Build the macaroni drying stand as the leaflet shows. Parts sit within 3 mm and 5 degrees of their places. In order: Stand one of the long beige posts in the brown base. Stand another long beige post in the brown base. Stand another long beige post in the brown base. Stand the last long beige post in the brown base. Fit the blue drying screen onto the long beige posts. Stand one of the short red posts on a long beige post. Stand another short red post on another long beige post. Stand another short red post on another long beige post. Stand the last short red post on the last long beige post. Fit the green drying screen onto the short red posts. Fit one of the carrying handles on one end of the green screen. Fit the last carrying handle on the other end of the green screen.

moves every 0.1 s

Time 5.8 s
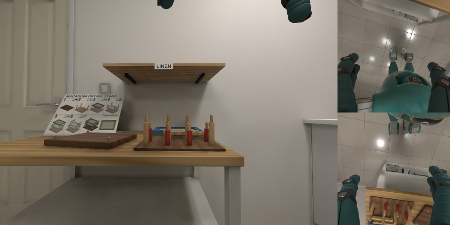C499 R520470279500600500402500482126t500425646i512574647m488574647e590426297 L461455286500600500598500518126t500575645i512426647m488426647e395422259 E488499

hold
R500498500e498501503 L500498500e500501503
R500492499e495502508 L500492499e500502509
R500485499e493499510 L501484499501500500500e501499512
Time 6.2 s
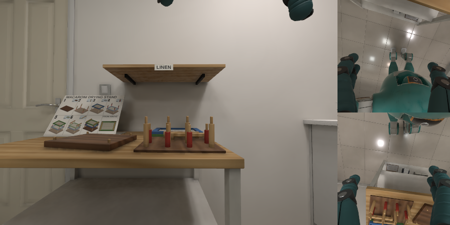C499 R520469279500600500402500482126t500425646i512574647m488574647e589429299 L461455286500600500598500518126t500575645i512426647m488426647e396424261 E488499

R500479499501500500500e493494509 L501478499e503493511
R500474499e493489506 L500473499e504489508
R500474499e495487503 L500474498e504486505
R500476499e497485500 L500476499501500501500e504485503
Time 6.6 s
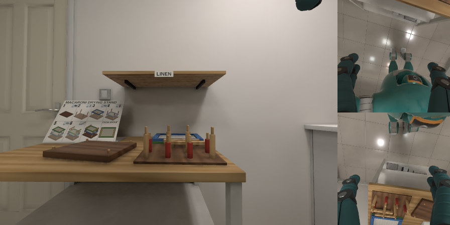C499 R520468277500600501402500482126t500425646i512574647m488574647e586434300 L461453284500600501598500519126t500575645i512426647m488426647e397429263 E488499

R500479499501500500500e499484498 L501479499e503484501
R500481499e500484497 L500481499e502483498
R500482499e501484496 L500482499e501483497
R500480500e501483495 L500480499e502482496
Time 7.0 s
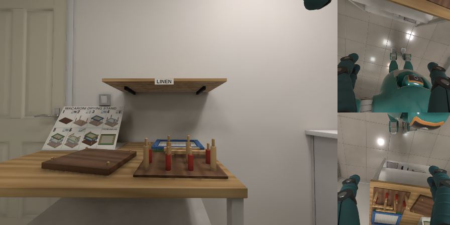C499 R520470275500600502402500482126t500425646i512574647m488574647e586437297 L462454282499600502598500519126t500575645i512426647m488426647e399433261 E488499

R500478500e502482493 L500478499e503480494
R500479499e502483492 L500479500e503481493
R500481500e502485491 L500481501e504483492
R500484501e504487489 L500484502e504483489
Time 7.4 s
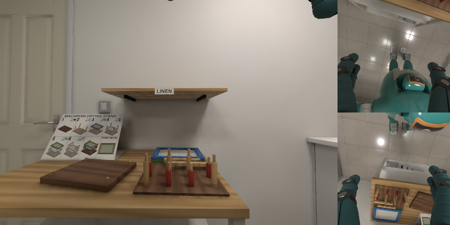C499 R521473274500600502402500482126t500425646i512574647m488574647e587443292 L462458281499600502598500519126t500575645i512426647m488426647e401438257 E488499

R500490503499500500500e504491488 L500491503499500500500e503485487
R499497504498500500500e501501495 L499499505498500499500e502494492
R499502504498500500500e498507502 L499503504
L499503503
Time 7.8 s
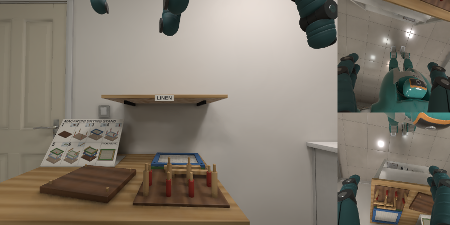C499 R520479275500600499402500482126t500425646i512574647m488574647e588449290 L462465282500600499598500518126t500575645i512426647m488426647e402441253 E488499

R500499500
hold
hold
E505509
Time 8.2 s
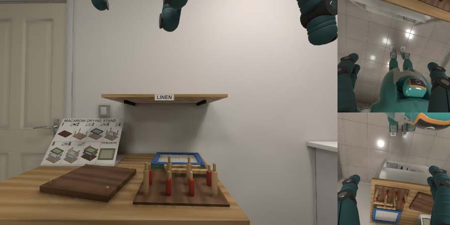C499 R521478275500600500402500482126t500425646i512574647m488574647e587448290 L462464282500600500598500518126t500575645i512426647m488426647e402441254 E488499

E520533
E539564
E554590
L500499499 E559599
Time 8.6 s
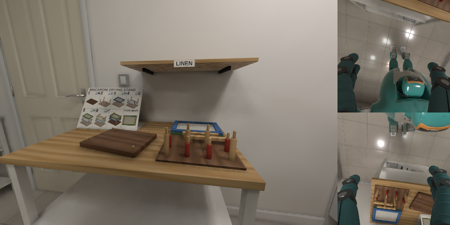C515 R528472270500600500400500498126t500425646i512574647m488574647e597442274 L471457287500600500600500502126t500575645i512426647m488426647e408434269 E498515

E551586
E534555
hold
hold
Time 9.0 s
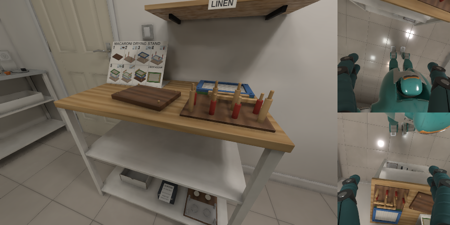C529 R534466266500600500401500512126t500425646i512574647m488574647e603436260 L480451291500600500599500488126t500575645i512426647m488426647e415428282 E506528

hold
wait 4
R500500501
R499501502501501501500
R499504504
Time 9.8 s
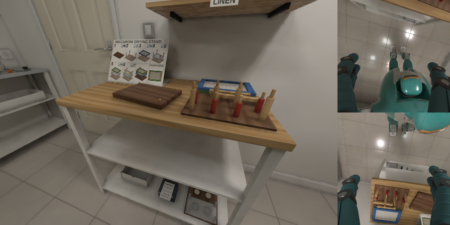C529 R534466266499600500401499514126t500425646i512574647m488574647e603436259 L481451291500600500599500487126t500575645i512426647m488426647e415428283 E507529

R498506507502501502500e504500497
R498508510503501503500e506499494
R498509512504502504500e507500494
R498512515505502504500e508501494
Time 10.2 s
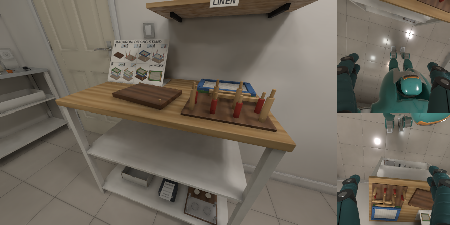C529 R534469270496600504401496515126t500425646i512574647m488574647e605436258 L481451291500600500599500487126t500575645i512426647m488426647e415428283 E507529

R499515518505502504500e509502493
R499514520507502505500e510501491
R500516522508501506500e512501489
R502519524509500506500e513503489
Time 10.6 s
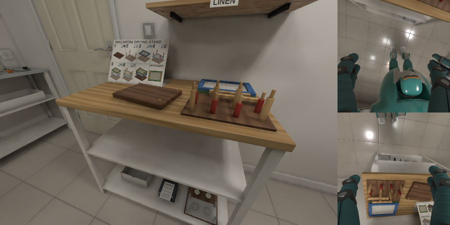C529 R533477280488598514403486517126t500425646i512574647m488574647e609437254 L481451291500600500599500487126t500575645i512426647m488426647e415428283 E507529

R504518526510500506500e514502487
R507519527511500505500e514502485
R509520527512498505500e515503484
R510519526513497505500e516503482
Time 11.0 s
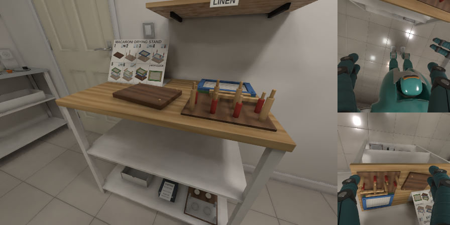C529 R535485292480593529404476513126t500425646i512574647m488574647e615438248 L481451291501600500599500487126t500575645i512426647m488426647e415428282 E507529

R512520525514496505500e516504481
R512516524515495505500e515503480
R511515521516493505500e514504480
R508510519517492505500e514504480
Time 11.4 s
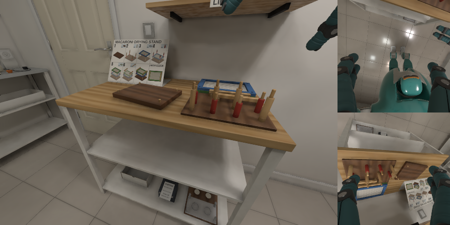C529 R540493303471583547406467499126t500425646i512574647m488574647e622440240 L481451291500600500599500487126t500575645i512426647m488426647e415428283 E507529

R503502516519491507500e512503480
R497495513520490508500e511503482
R490486508520488510500e509503484
R482475503521486512500e506501486
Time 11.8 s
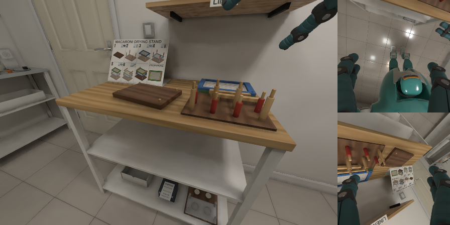C529 R539490309453562563412460474126t500425646i512574647m488574647e627441232 L481451291500600500599500487126t500575645i512426647m488426647e415428283 E507529

R474466496522483513500e505502489
R467459487521480514500e504502492
R463455477519476515500e503502495
R462453465518473514500e501501497
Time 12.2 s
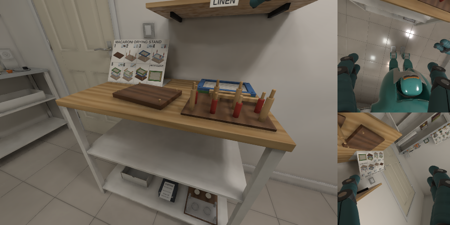C529 R526475305429534561430458442126t500425646i512574647m488574647e628442228 L481451291500600500599500487126t500575645i512426647m488426647e415428283 E507529

R463458453516470512500e501501499
R467465442513466508500e500499500
R474477435511464503500e500501502
R483491431509464497500e499501503
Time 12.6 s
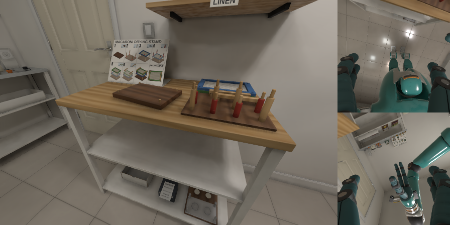C529 R509457279403511520478469408126t500425646i512574647m488574647e628442228 L481451291500600500599500487126t500575645i512426647m488426647e415428283 E507529

R494504432508465491500e499501503
R505517436508467485500e499501503
R515529445509470480500e499501503
R524538458511473476500e499502505
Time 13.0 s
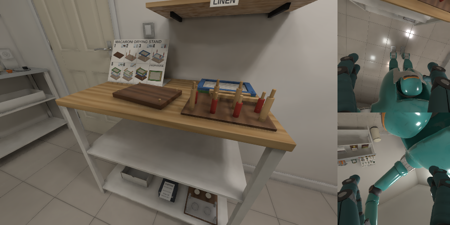C529 R510464250409532474520480404126t500425646i512574647m488574647e628442229 L481451291500600500599500487126t500575645i512426647m488426647e415428283 E507529

R531541472514477474500e498501505
R535544486516481475500e499504505
R536543499518483476500e499504507
R535539510520484479500e498504508
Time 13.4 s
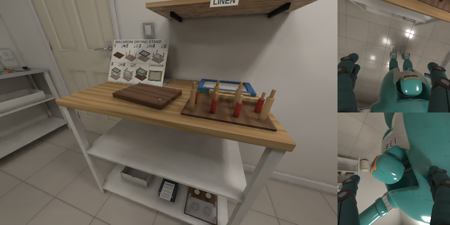C529 R526484242438569463543490410126t500425646i512574647m488574647e628443230 L481451291500600500599500487126t500575645i512426647m488426647e415428283 E507529

R533536518521484482500e499506508
R530532523522484484500e499507508
R527528526522484487500e499508507
R524525528521483489500e499509507
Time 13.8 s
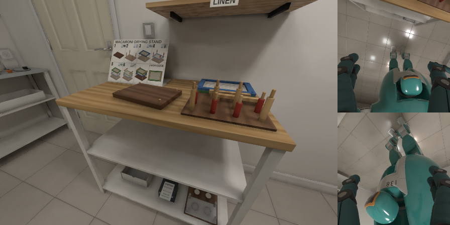C529 R539497250463589475560503420126t500425646i512574647m488574647e628446233 L481451291500600500599500487126t500575645i512426647m488426647e415428283 E507529

R521522529520482490500e499510507
R518519528519482491500e498510507
R515517527518482492500e499510506
R514515526516482492500e499511506
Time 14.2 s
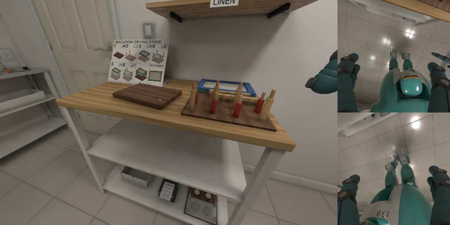C529 R548507263481598494581513442126t500425646i512574647m488574647e627451236 L481451291500600500599500487126t500575645i512426647m488426647e415428283 E507529

R512512525515484492500e499510505 L500499500
R511511523513485492500e499509505
R510509520512486492500e500509504
R509507518511487493500e500509503
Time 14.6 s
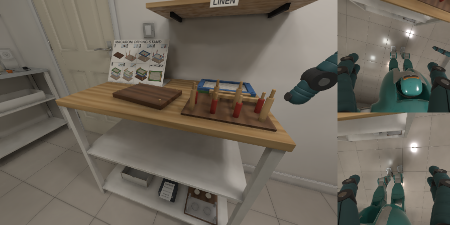C529 R555513275493599514595511470126t500425646i512574647m488574647e627456238 L481451291500600500599500487126t500575645i512426647m488426647e415428283 E507529

R507505517509489494500e500507502
R506504515508490494500e500507502
R506502513507492494500e499505502
R505504510506493495500e500506502
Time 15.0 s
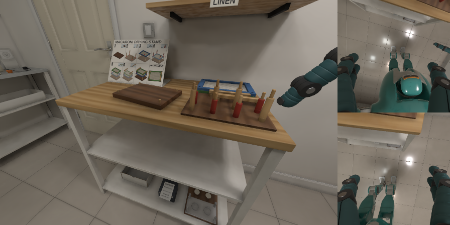C529 R558515282499597525599505486126t500425646i512574647m488574647e627459239 L481451291500600500599500487126t500575645i512426647m488426647e415428283 E507529

R504502509505494496500e500504501
R503501506503496497500e500503501
R501500504502498498500
R500501502501499499500
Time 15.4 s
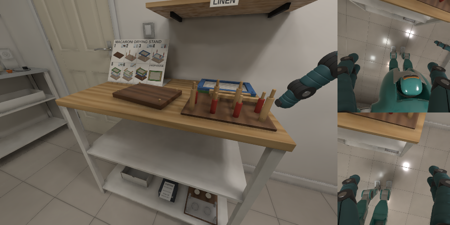C529 R559515285502595530600500493126t500425646i512574647m488574647e627460240 L481451291500600500599500487126t500575645i512426647m488426647e415428283 E507529

hold
hold
R501500500
hold
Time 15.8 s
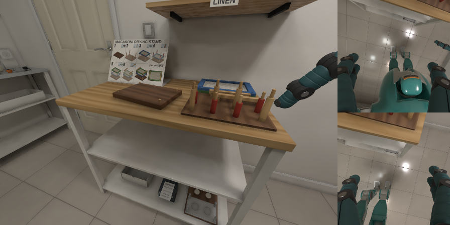C529 R559515285502595531600500493126t500425646i512574647m488574647e627460240 L481451291500600500599500487126t500575645i512426647m488426647e415428283 E507529

hold
B502502499
B506506498
B510510496
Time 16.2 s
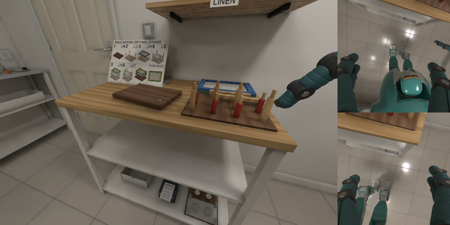C529 R559515285502595531600500493126t500425646i512574647m488574647e627460240 L481451291500600500599500487126t500575645i512426647m488426647e415428282 E507529

B514515494
B518519492
B522522491
B525525490
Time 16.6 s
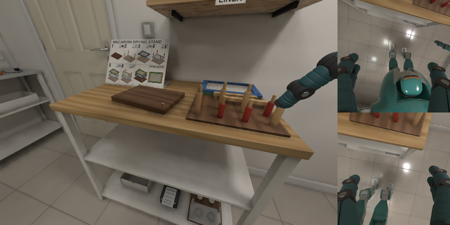C529 R559515285502595531600500493126t500425646i512574647m488574647e628460239 L481451291500600500599500487126t500575645i512426647m488426647e416428281 E507529

B528528489
B530530487
B532533486
B534535486
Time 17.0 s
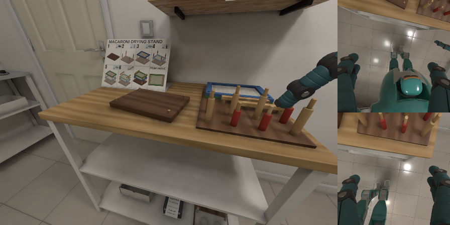C529 R559515285502595531600500493126t500425646i512574647m488574647e628460238 L481451291500600500599500487126t500575645i512426647m488426647e416428280 E507529

B536536485
B537536485
B537537485
B536537485
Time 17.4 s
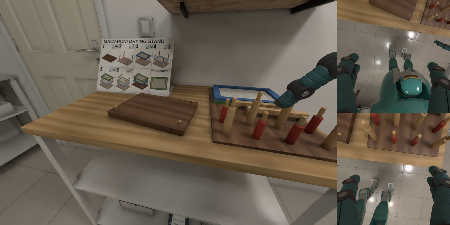C529 R559515285502595530600500493126t500425646i512574647m488574647e628460238 L481451291500600500599500487126t500575645i512426647m488426647e416428280 E507529

B536536484
B535535485
B533534486
B531532487
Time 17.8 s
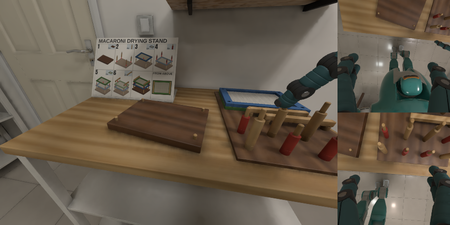C529 R559515285502595530600500493126t500425646i512574647m488574647e628460238 L481451291500600500599500487126t500575645i512426647m488426647e416428280 E507529

B529529488
B527526489
B523523490
B520520492
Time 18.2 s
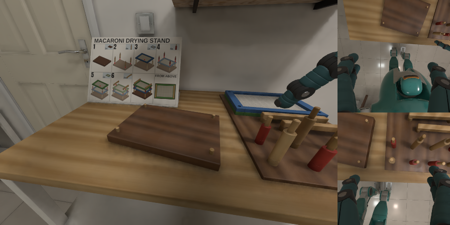C529 R559515285502595530600500493126t500425646i512574647m488574647e627460239 L481451291500600500599500487126t500575645i512426647m488426647e415428282 E507529

B516517493
R500500499 B512513495
B508508497
B504504498
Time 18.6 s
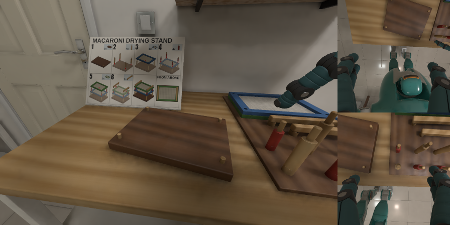C529 R559515285502595530600500493126t500425646i512574647m488574647e627460239 L481451291501600500599499487126t500575645i512426647m488426647e416428282 E507529

hold
hold
hold
hold
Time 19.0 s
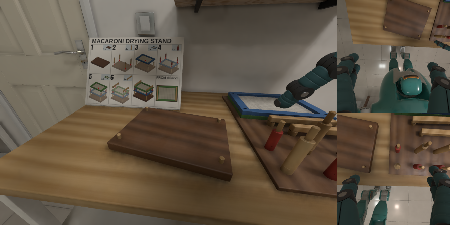C529 R559515285502595531600500493126t500425646i512574647m488574647e627460240 L481451291500600500599500487126t500575645i512426647m488426647e415428283 E507529

Rt500501500i500499500m500499500 L499501501
R500500500500499500500t500509500i500491500m500491500 L497503502500497500500
R500500500t500512500i500488500m500488500 L493506504499493499500e490498495
R501501501501498500500t500511500i500489500m500489500 L488510507498489499500e482497491
